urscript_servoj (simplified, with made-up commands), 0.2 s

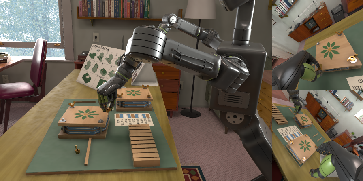R joints 106 64 -80 105 105 -74 -2, 463 -238 270, 0 0 -100, 69 72 0, 65, tips 15 7 124, 21 87 125, 4 87 125, -13 87 121, -27 90 109. L joints 119 44 -124 116 69 -84 115, 483 250 127, -1 0 -100, -72 -70 1, 3, tips 16 -34 124, 16 -59 126, 6 -45 64, -10 -42 56, -22 -41 51. Torso joints 395. Base. Camera 23 1074 508, 36 -88 -31, -92 -38 2
right: servoj([1.8434, 1.1197, -1.4012, 1.8307, 1.8261, -1.2939, -0.0389])
right: rq_move(82)
right: set_thumb([0.015, 0.007, 0.124])
right: set_index([0.021, 0.087, 0.125])
right: set_middle([0.004, 0.087, 0.125])
right: set_ring([-0.013, 0.087, 0.121])
right: set_little([-0.027, 0.090, 0.109])
left: servoj([2.0792, 0.7670, -2.1666, 2.0200, 1.2029, -1.4643, 2.0144])
left: rq_move(248)
left: set_thumb([0.016, -0.034, 0.124])
left: set_index([0.016, -0.059, 0.126])
left: set_middle([0.006, -0.045, 0.064])
left: set_ring([-0.010, -0.042, 0.056])
left: set_little([-0.022, -0.041, 0.051])
set_torso([0.395])
set_base([0.000, 0.000, 0.0000])

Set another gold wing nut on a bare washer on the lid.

right: servoj([1.8427, 1.1185, -1.4019, 1.8299, 1.8250, -1.2933, -0.0391])
right: rq_move(81)
left: servoj([2.0622, 0.8850, -2.1474, 1.9836, 1.1505, -1.4533, 1.8810])
left: rq_move(255)
left: set_thumb([0.018, -0.046, 0.121])
left: set_index([0.018, -0.047, 0.121])
left: set_middle([0.006, -0.045, 0.063])
left: set_little([-0.021, -0.041, 0.051])
